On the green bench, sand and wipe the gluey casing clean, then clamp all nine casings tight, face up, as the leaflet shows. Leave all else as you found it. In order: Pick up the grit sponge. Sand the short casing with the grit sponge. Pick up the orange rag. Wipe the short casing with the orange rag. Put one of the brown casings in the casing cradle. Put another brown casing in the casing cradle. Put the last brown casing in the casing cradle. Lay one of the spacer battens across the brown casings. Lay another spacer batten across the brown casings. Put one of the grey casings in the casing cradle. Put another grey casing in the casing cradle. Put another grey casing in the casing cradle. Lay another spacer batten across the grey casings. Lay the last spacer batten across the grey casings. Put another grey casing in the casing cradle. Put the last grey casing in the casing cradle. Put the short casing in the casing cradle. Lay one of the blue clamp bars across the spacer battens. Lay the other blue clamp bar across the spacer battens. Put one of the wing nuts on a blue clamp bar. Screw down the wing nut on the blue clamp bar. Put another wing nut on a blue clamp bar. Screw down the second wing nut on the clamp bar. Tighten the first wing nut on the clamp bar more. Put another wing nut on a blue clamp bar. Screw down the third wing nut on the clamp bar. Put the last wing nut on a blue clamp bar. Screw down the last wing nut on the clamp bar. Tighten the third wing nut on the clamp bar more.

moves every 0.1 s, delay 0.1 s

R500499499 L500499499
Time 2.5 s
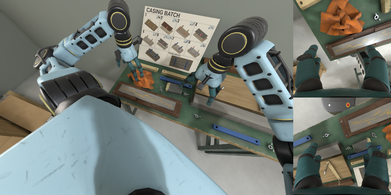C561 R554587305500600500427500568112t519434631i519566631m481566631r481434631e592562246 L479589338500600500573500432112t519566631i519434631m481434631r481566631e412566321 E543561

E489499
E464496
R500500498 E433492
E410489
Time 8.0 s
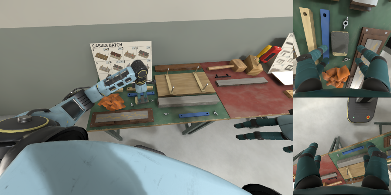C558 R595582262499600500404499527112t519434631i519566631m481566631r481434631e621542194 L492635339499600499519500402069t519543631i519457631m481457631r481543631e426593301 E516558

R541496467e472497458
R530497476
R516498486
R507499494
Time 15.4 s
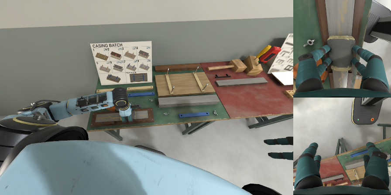C558 R610581251500600500404500527112t519434631i519566631m481566631r481434631e610540176 L467647308500600500509500400050t519531631i519464631m481465631r481532631e395586283 E516558

L427501493
L427501494
L429501494
L433501494
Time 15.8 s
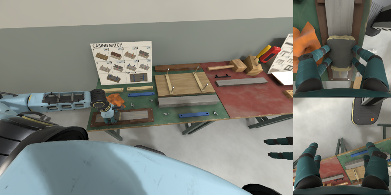C558 R610581251500600500404500527112t519434631i519566631m481566631r481434631e610540176 L443647305500600500509500400050t519531631i519464631m481465631r481532631e381558277 E516558

L446501495
L464500497
L494501500
L522501502
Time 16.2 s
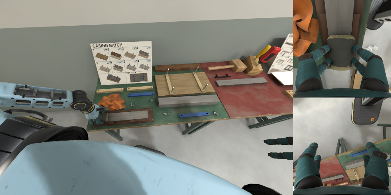C558 R610581251500600500404500527112t519434631i519566631m481566631r481434631e610540176 L425647304500600499509500400050t519531631i519464631m481465631r481532631e381536275 E516558

L546502504
L561501505
L568501506
L571501507e522593508
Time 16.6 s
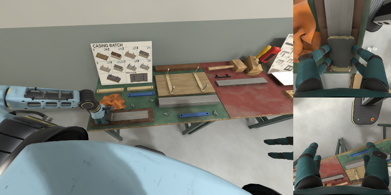C558 R610581251500600500404500527112t519434631i519566631m481566631r481434631e611540176 L436647305499600499509499400050t519531631i519464631m481465631r481532631e381550276 E516558

L572501507
L573501507
L573501506
L572501506
